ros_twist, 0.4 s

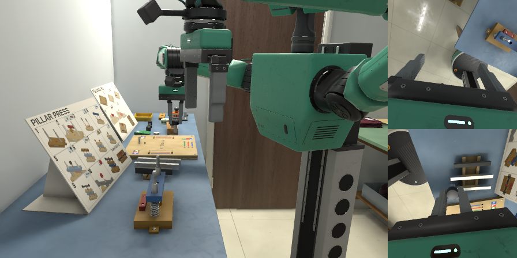R 448 -131 213, 0 -2 -100, 96 -29 0, 22. L 539 375 348, 0 0 -100, 0 -100 0, 110. Base. Camera 707 829 431, -31 -92 -24, -95 32 2

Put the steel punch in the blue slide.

right_twist: {linear: {x: 0.096, y: 0.219, z: -0.032}, angular: {x: 0.00, y: 0.00, z: 0.00}}
right_gripper: {position: 0.000}
left_twist: {linear: {x: 0.000, y: 0.001, z: 0.000}, angular: {x: 0.00, y: 0.00, z: 0.00}}
left_gripper: {position: 0.110}
cmd_vel: {linear: {x: 0.000, y: 0.000}, angular: {z: 0.000}}
